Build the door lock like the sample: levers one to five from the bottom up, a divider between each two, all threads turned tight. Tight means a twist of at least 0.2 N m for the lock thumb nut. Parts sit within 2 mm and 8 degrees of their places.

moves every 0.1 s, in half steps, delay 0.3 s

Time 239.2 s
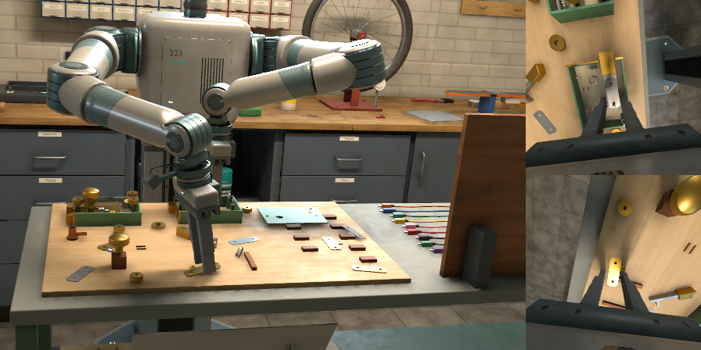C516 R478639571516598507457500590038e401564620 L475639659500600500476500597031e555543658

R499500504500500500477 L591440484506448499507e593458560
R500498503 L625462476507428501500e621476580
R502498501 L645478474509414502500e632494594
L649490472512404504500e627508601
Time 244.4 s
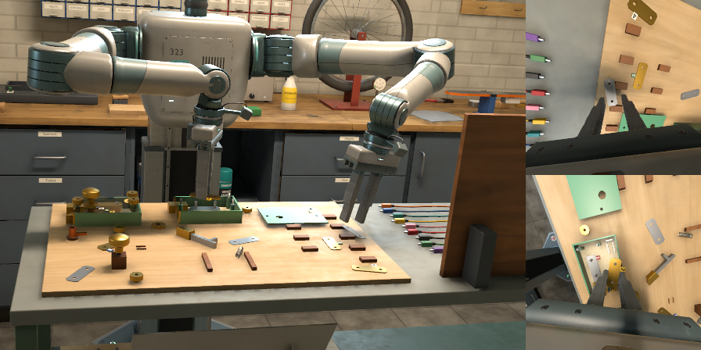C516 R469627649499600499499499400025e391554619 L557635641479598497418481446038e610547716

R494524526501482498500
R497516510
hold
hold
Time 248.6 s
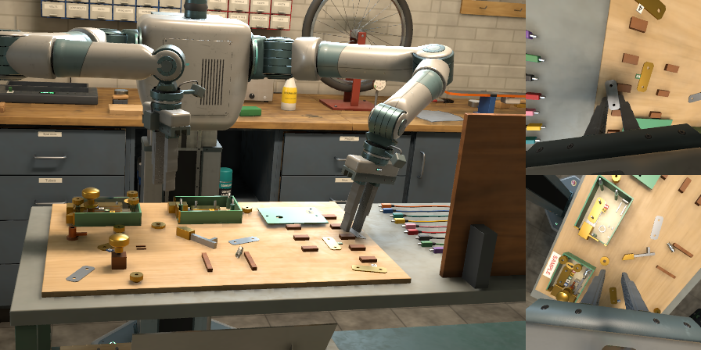C516 R447615614500600501565501424038e363549624 L557640641479598498418482446025e609549714

R422512354497454500500e489506504 L497480503
R424520356500456500500 L499488502
R426534360499458502500
R430546368497462500500
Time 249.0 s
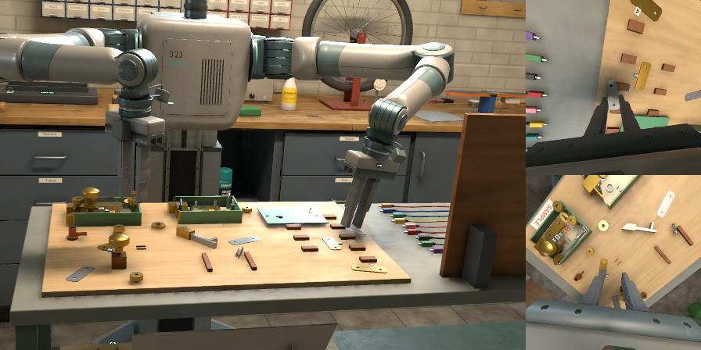C516 R434615590500600500582500442038e357551626 L557637641479598498418482446025e609548715

R440564387497466500500
R452574410497472500500
R467578439497478500500
R481574464497484500500
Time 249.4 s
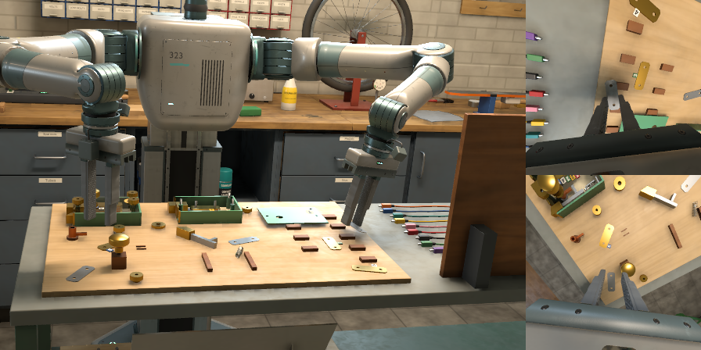C516 R423622569500600501592500461038e359554625 L557636641479598498418482446025e610548715

R493558484
R497540495497494500500
R500522500
hold
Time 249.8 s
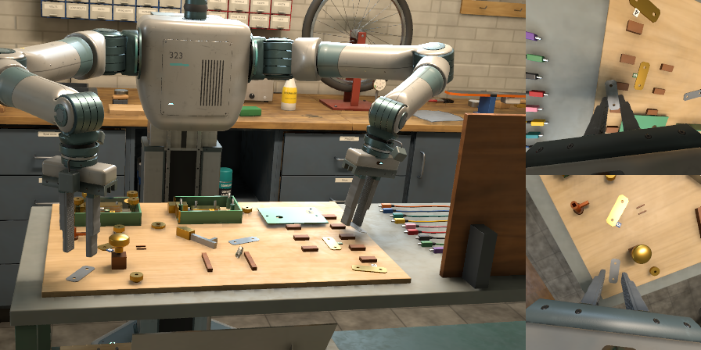C516 R419634560500600501596500471038e362560624 L557636641479598498418482446025e610548715

hold
hold
hold
hold
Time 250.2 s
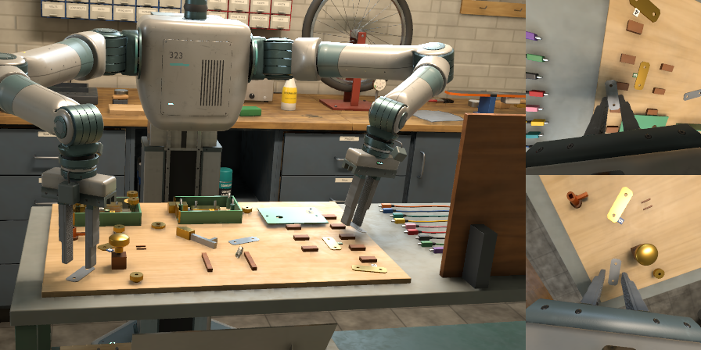C516 R419637560500600500596500472038e362562624 L557636641479598498418482446025e610548715

hold
R500498503
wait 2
L496484502500504500500
L488470506498512499500
L463450511500528497500e488472477
L430440520499546494500e477462458
L392442528499566492500
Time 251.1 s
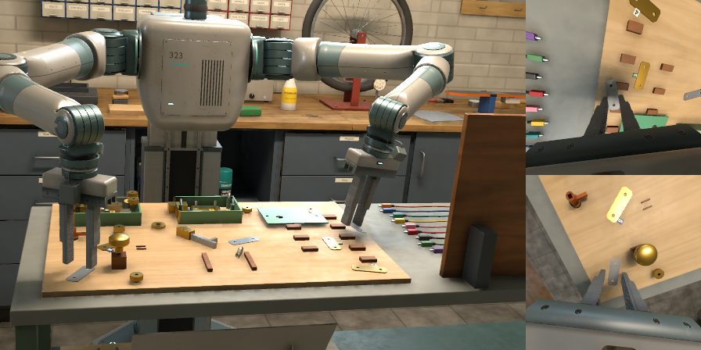C516 R419637560500600500596500472038e362562624 L557636641479598499418482447025e609548715

L366456535498582490500
L350472538498594490500
L348486538498602490500e427474387
L350494538495604491500e417478383
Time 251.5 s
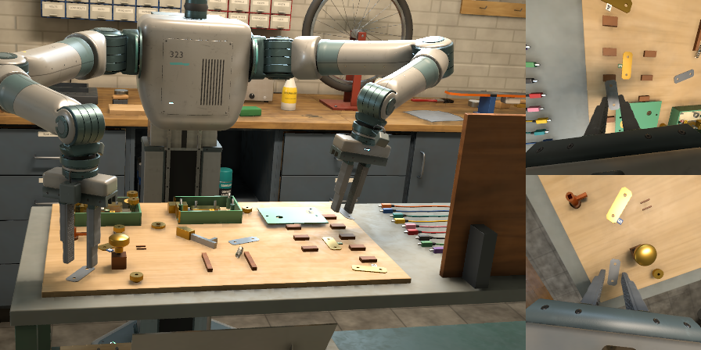C516 R419637560500600500596500472038e362562624 L546627644483598503406484470025e605542708

L352496537494606492500e408480384
L353498535491606495500e400486388
L350498535491606495500e392488389
L349500534490604497500e379490392
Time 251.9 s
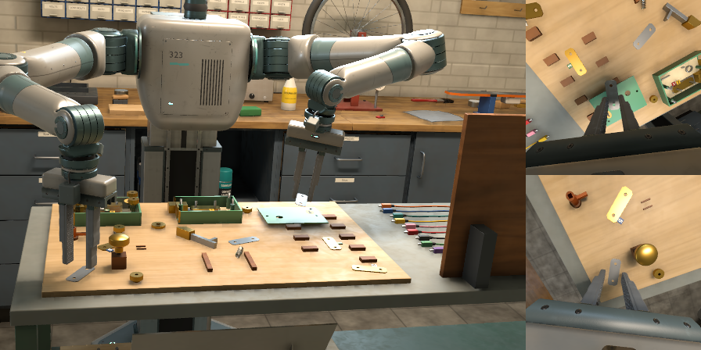C516 R419637560500600500596500472038e362562624 L522625649492599508404490525025e593537689

L346500534490598500500e372494398
L354506533492588501500e373500409
L368512529492574501500
L396524524493556502500
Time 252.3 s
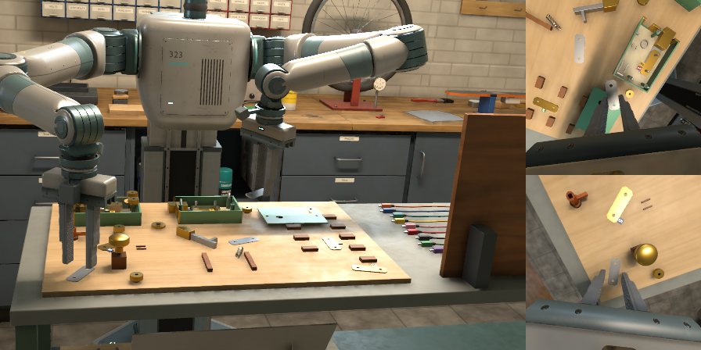C516 R419637560500600500596500472038e362562624 L495625655500600505439496579025e574535672

L424534518496542502500
L456536513
L481530508499514502500
L495518503
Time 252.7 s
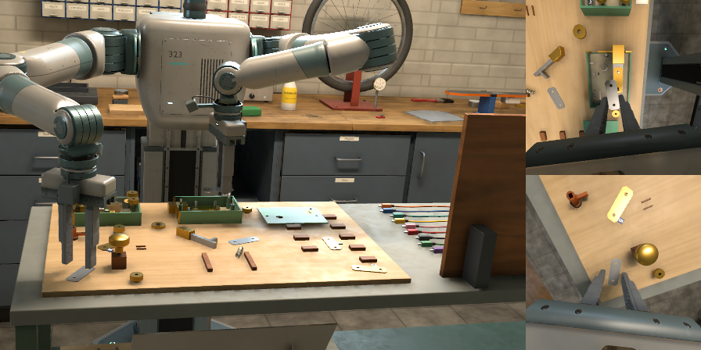C516 R419637560500600500596500472038e362562624 L477627658501600501468499595025e557536660

hold
hold
hold
hold
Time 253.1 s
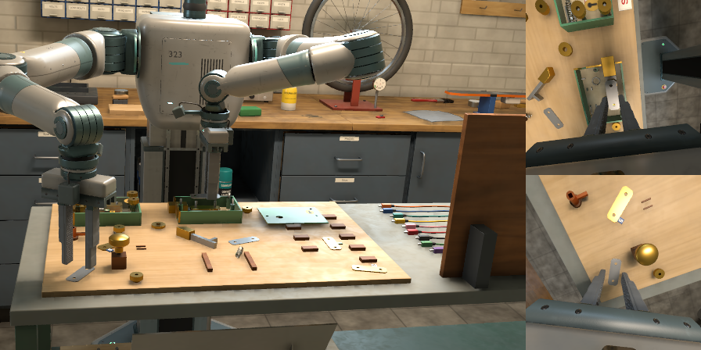C516 R419637560500600500596500472038e362562624 L473632659500600500477500597025e554540658

hold
L505500504
hold
L505500504
hold
L503498503
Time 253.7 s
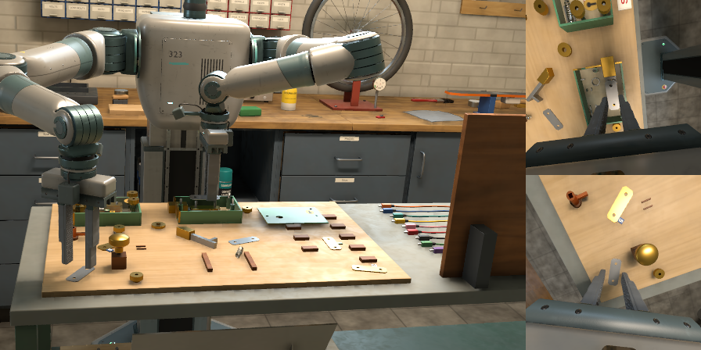C516 R419637560500600500596500472038e362562624 L473632659500600500477500597025e554540658

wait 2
L503500503
L503504503
L502508504499498502500
L502510504
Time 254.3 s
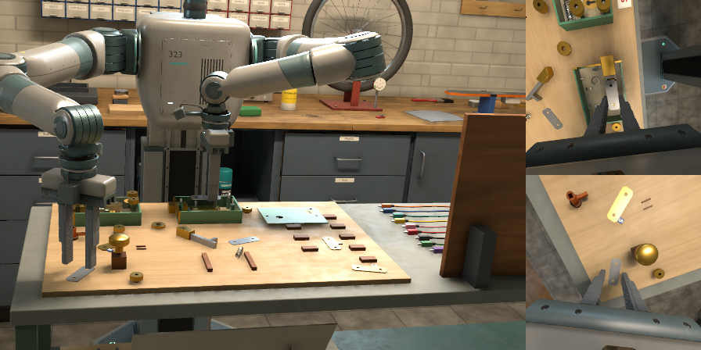C516 R419637560500600500596500472038e362562624 L474632659500600500477500597025e555540659

L500510503
L500510503
L500510503
L500512503
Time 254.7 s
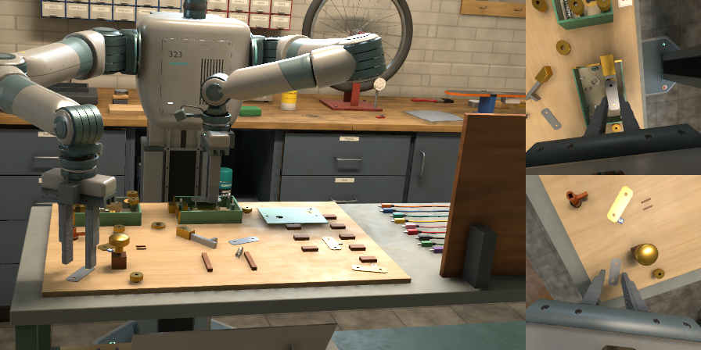C516 R419637560500600500596500472038e362562624 L474634659500600500476500597025e555541659

L502512501
L502512501
L502510501
L502510504
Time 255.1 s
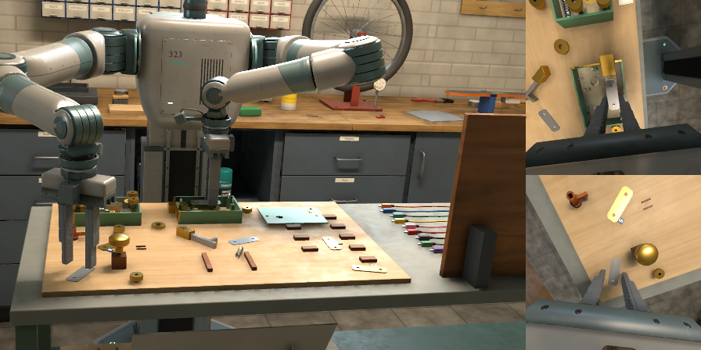C516 R419637560500600500596500472038e362562624 L474636659500600500476500597025e555543658

L502508504
hold
L502502501
hold
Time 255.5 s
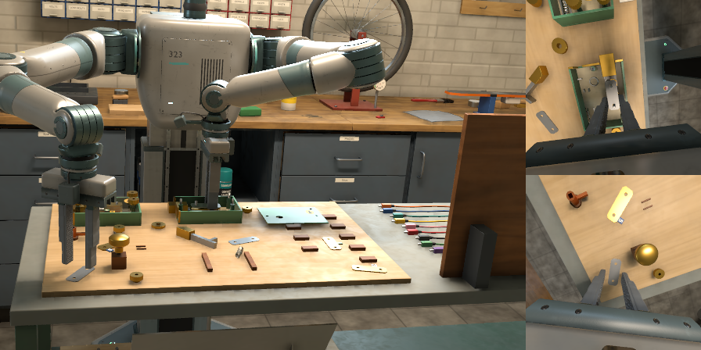C516 R419637560500600500596500472038e362562624 L474638659499600500476500597025e555544658

hold
hold
L500500503500500500510
L500500503500500500506
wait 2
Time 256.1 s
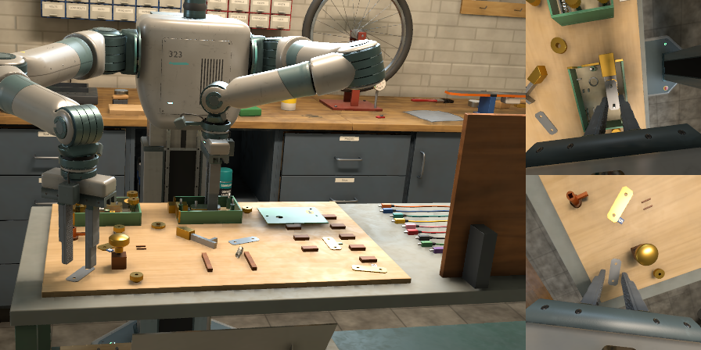C516 R419637560500600500596500472038e362562624 L474638659500600500476500597025e555545658

hold
hold
L502498501
L502486501
L504472501e501476506
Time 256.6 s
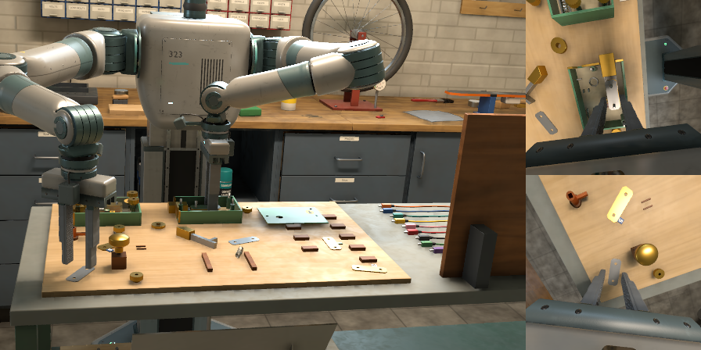C516 R419637560500600500596500472038e362562624 L474638659500600500476500597031e555545658

L513448497500494500500
L526430490500484500500
L560430471500466500500
L595442453500448500519
L626464437500430500500
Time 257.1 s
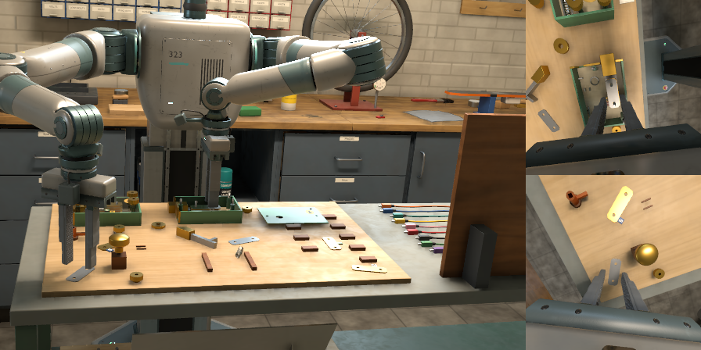C516 R419637560500600500596500472038e362562624 L475634659500600500475500597031e556539660

L642480430500418500500
L647492427500410500500e605502577
L650496426498404499500e592504574
L651498425498402499500e577502570
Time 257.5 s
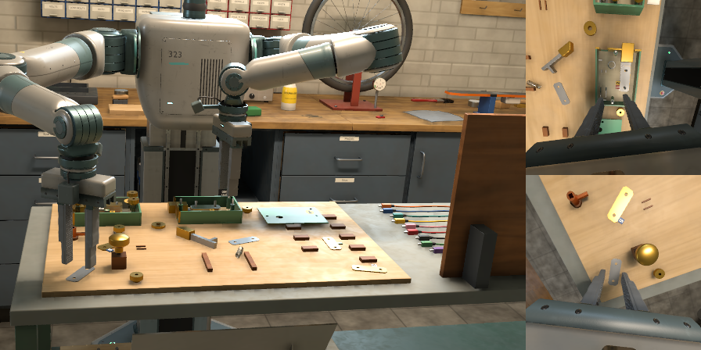C516 R419637560500600500596500472038e362562624 L489625651500600500448500585050e572535670

L651498425498402499500
L649504425500404500500
L646508425498408499500
L634522434500420497500
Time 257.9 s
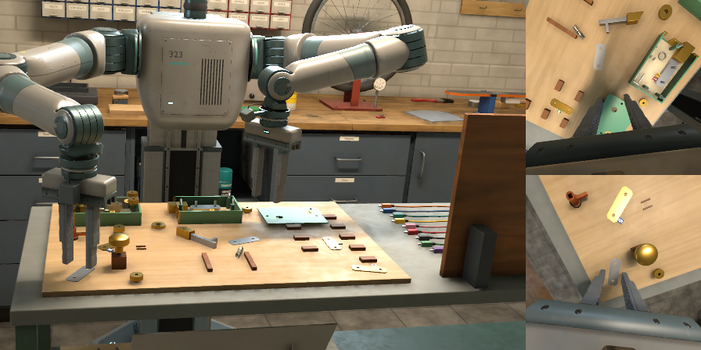C516 R419637560500600500596500472038e362562624 L516625637499600500409499541050e586536682

L619532442500432497500
L589544457500448497500
L562552471498462499500
L534548484498476499500
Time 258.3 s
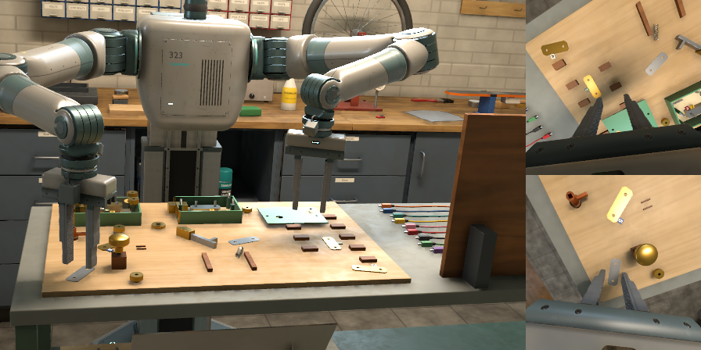C516 R419637560500600500596500472038e362562624 L538627626499600500400499495050e593539689

L516538493e498518493
L505520497498494499500
L499510502
hold
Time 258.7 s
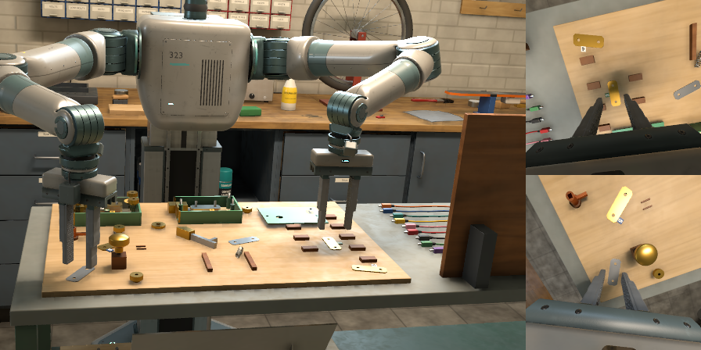C516 R419637560500600500596500472038e362562624 L547635622500600500403500478050e594544689

hold
hold
hold
hold
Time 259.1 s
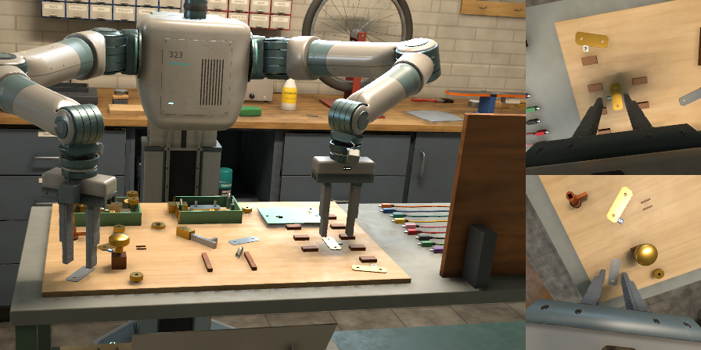C516 R419637560500600500596500472038e362562624 L547637622500600500403500477050e594544689

hold
L496496502
hold
hold
L499498502
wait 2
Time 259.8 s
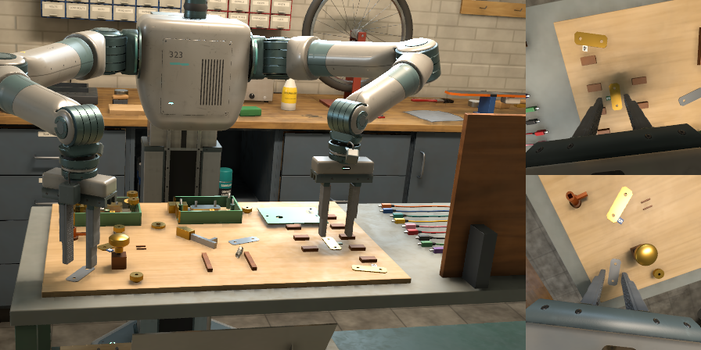C516 R419637560500600500596500472038e362562624 L546636622500600500403500477050e594544689

L500506503
L500514503
L500522503
L500526503
L500522503
L500518503
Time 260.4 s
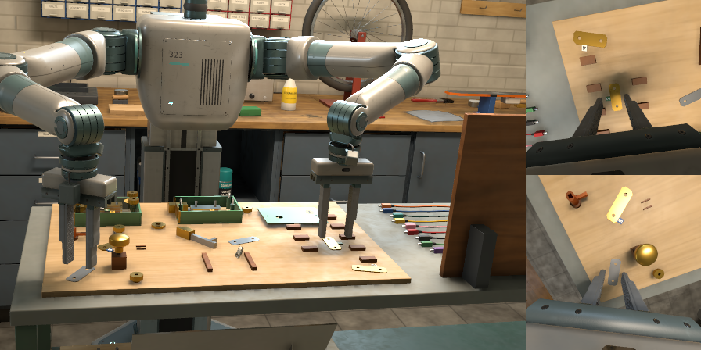C516 R419637560500600500596500472038e362562624 L546638622500600500403500477050e593545688

hold
L499504502
hold
L499500502500500500477
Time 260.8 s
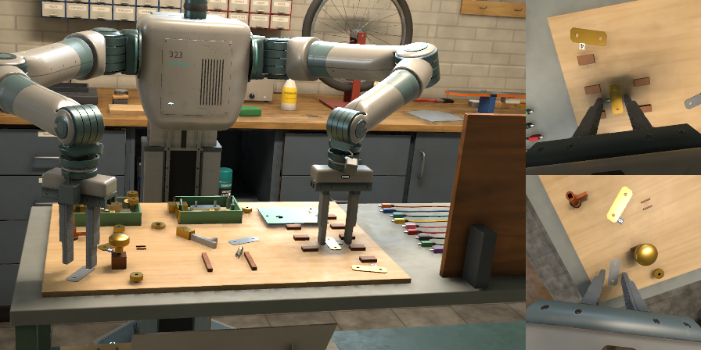C516 R419637560500600500596500472038e362562624 L546642622500600500403500477050e593547688

hold
hold
hold
hold
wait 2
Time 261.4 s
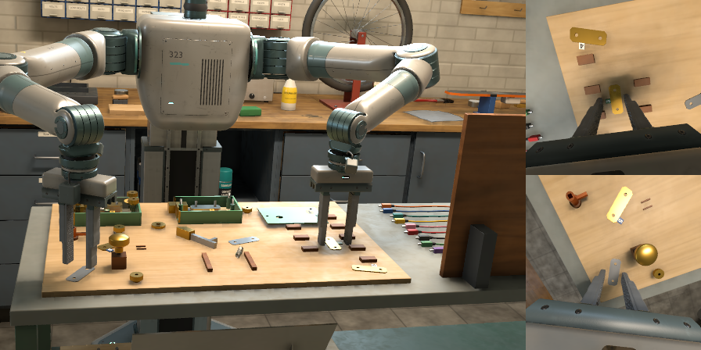C516 R419637560500600500596500472038e362562624 L546642622500600500403500477037e593547688

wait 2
L499488502
L496474505500504500500
L481448510500516500500
L460428521500530500500
L424424539500548500500
